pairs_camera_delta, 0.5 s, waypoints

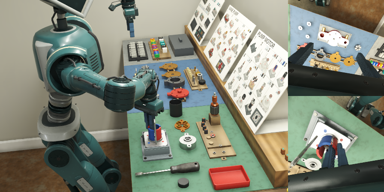R 25 118 1443, 8 89 45, -74 -25 62, 9. L -67 -325 1868, 8 89 45, -15 -43 89, 110. Base. Camera 845, -8 -89 -45

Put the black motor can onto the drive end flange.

R: position x=-2 y=-9 z=-4 grip=+6 | L: position x=+0 y=+0 z=+0 | base forward=+0 left=+0 turn_left=+0.0
